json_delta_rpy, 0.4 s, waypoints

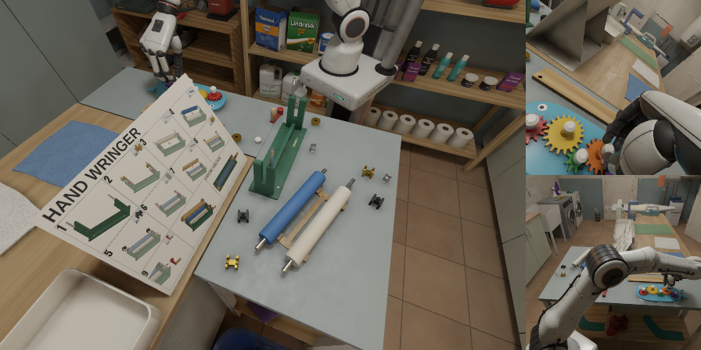R 661 -318 82, 0 0 -100, 93 37 0, 11, tips 21 48 176, 34 81 178, 8 81 178, -14 61 80, -31 60 72. Base. Camera 984 503 593, -40 -43 -81, -73 68 0

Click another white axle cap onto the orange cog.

{"arm": {"position": {"x": 0.3, "y": -0.6, "z": -9.0}, "rotation": {"roll": -0.1, "pitch": -0.5, "yaw": 0.0}, "grip": 0.00, "thumb": {"thumb_x": 2.2, "thumb_y": 19.4, "thumb_z": -6.0}, "index": {"index_x": -2.2, "index_y": -10.4, "index_z": -3.6}, "middle": {"middle_x": 0.1, "middle_y": -8.5, "middle_z": -3.6}, "ring": {"ring_x": -0.4, "ring_y": -0.2, "ring_z": 0.1}, "little": {"little_x": 1.0, "little_y": -0.9, "little_z": 1.4}}, "base": {"forward": 0.4, "left": -0.4, "turn_left": 0.0}}
